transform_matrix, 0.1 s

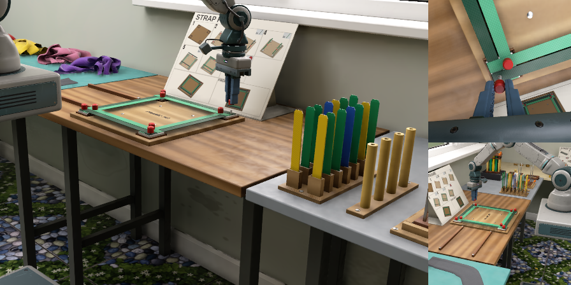R 627 -264 65, 0 0 -100, 32 95 0, 15. Base. Camera -549 -1202 422, 73 62 -31, 65 -76 3
matrix: -0.948 0.318 -0.001 0.627 0.318 0.948 0.000 -0.264 0.001 0.000 -1.000 0.065; gripper: 0.015
base: 0.000 0.000 0.000

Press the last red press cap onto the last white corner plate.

matrix: -0.948 0.318 0.001 0.627 0.318 0.948 -0.001 -0.264 -0.001 -0.001 -1.000 0.049; gripper: 0.000
